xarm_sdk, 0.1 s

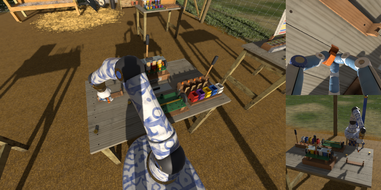R 579 176 128, 20 -10 -98, 3 -99 10, 7, tips 0 -17 146, 7 5 144, -5 6 145. Base. Camera 12 124 784, 60 -23 -77, -36 -93 0
arm.set_servo_cartesian([579.5, 175.8, 128.1, 173.9, -11.0, 2.9])
arm.set_gripper_position(39)
arm.move_thumb(0.0, -17.2, 146.5)
arm.move_index(6.8, 5.4, 144.3)
arm.move_middle(-5.2, 6.0, 144.9)
base.move(0.0, 0.0, 0.0)

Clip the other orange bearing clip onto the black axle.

arm.set_servo_cartesian([579.5, 175.2, 128.1, 174.0, -11.0, 2.9])
arm.set_gripper_position(0)
arm.move_thumb(0.0, 0.8, 136.8)
arm.move_index(-3.2, -6.5, 136.3)
arm.move_middle(5.8, -11.9, 133.9)
base.move(0.0, -9.5, 0.0)
